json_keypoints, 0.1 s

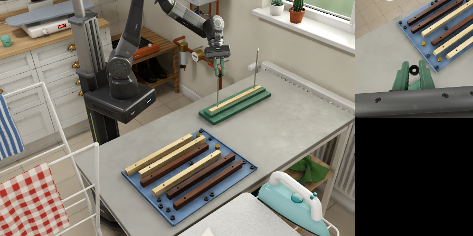R 552 129 291, 45 -49 -74, -74 -68 0, 17. Base. Camera 1261 -1156 1146, -48 64 -60, 82 57 -4
{"arm": {"points": [497.7, 188.3, 379.9, 565.4, 141.6, 290.6, 538.4, 116.9, 290.6]}, "base": [0.0, 0.0, 0.000]}

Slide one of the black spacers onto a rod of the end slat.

{"arm": {"points": [456.4, 211.3, 405.5, 526.7, 171.6, 316.2, 514.8, 155.6, 316.2]}, "base": [-0.2, 0.2, 0.000]}
